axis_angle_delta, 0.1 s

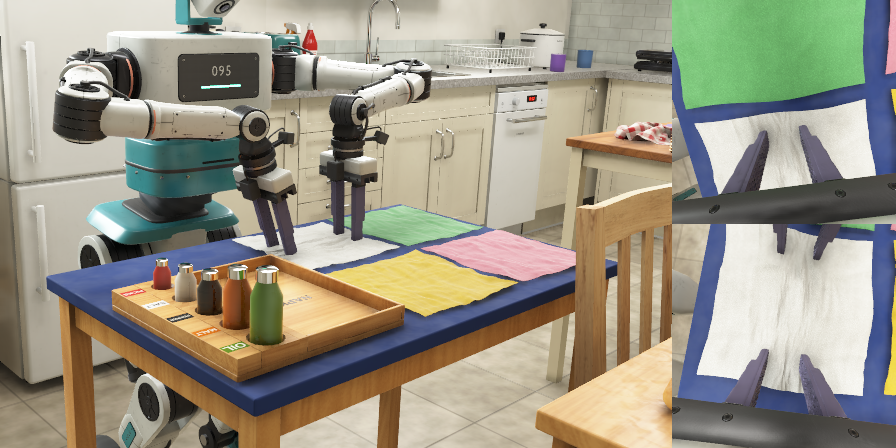R 378 -21 16, 1 31 -95, 100 -2 0, 46. L 382 157 14, 0 5 -100, 100 -3 0, 45. Base. Camera 1566 -1006 480, -70 67 -26, 68 73 3

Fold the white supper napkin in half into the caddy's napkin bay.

right position: 0.1 -0.1 -0.3; gripper: 4.0
left position: 0.1 0.1 -0.3; rotation: 0.00 0.00 1.00 0.5; gripper: 4.0
base: 0.0 0.0 0.0
